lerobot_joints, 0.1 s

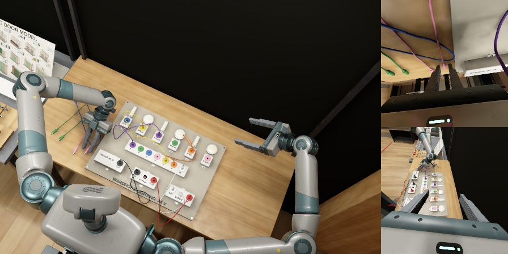R joints 101 65 -89 88 140 -71 -59, 631 -309 386, 14 80 -59, 98 -17 0, 100. L joints 88 44 -123 99 117 -87 43, 393 309 21, -71 5 -70, -7 -100 0, 25. Torso joints 762. Base. Camera -93 -246 1751, 42 9 -90, 42 -90 11
{"right_j1.pos": 101.4, "right_j2.pos": 65.3, "right_j3.pos": -88.6, "right_j4.pos": 88.4, "right_j5.pos": 139.7, "right_j6.pos": -71.4, "right_j7.pos": -59.3, "right_grip.pos": 78, "left_j1.pos": 87.6, "left_j2.pos": 43.7, "left_j3.pos": -122.6, "left_j4.pos": 99.0, "left_j5.pos": 116.8, "left_j6.pos": -87.5, "left_j7.pos": 42.7, "left_grip.pos": 20, "t1.pos": 761.8, "forward.pos": 0.0, "left.pos": 0.0, "turn_left.pos": 0.0}

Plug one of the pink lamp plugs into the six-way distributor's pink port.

{"right_j1.pos": 101.4, "right_j2.pos": 65.4, "right_j3.pos": -88.6, "right_j4.pos": 88.4, "right_j5.pos": 139.7, "right_j6.pos": -71.4, "right_j7.pos": -59.3, "right_grip.pos": 78, "left_j1.pos": 86.7, "left_j2.pos": 43.5, "left_j3.pos": -122.4, "left_j4.pos": 98.5, "left_j5.pos": 116.2, "left_j6.pos": -87.2, "left_j7.pos": 42.5, "left_grip.pos": 20, "t1.pos": 761.9, "forward.pos": 0.0, "left.pos": 0.0, "turn_left.pos": 0.0}
